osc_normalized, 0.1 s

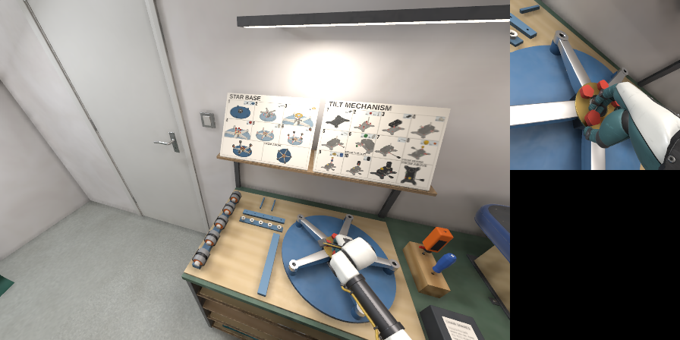R 391 -436 108, 0 0 -100, 85 -53 0, 29, tips 15 25 124, 24 69 125, 7 70 125, -10 40 66, -21 39 59. Base. Head -13 35. Camera 77 -25 817, 80 -18 -58, -22 -98 0

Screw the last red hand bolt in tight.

[0.002, 0.003, -0.001, 0.003, -0.002, 0.258, 0.40, 0.000, 0.000, 0.000, 0.000, 0.000, 0.000, 0.000, 0.000, 0.000, 0.000, 0.000, 0.000, 0.000, 0.000, 0.000, 0.000, 0.000, 0.000, 0.000, 0.000]
